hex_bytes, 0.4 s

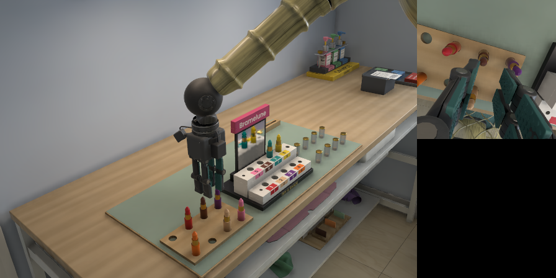R -24 542 845, 1 100 0, 69 -1 72, 30. Base. Camera 1519, -2 44 90, 100 5 0

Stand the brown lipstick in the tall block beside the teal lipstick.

8077C9853800800800BC1800800800
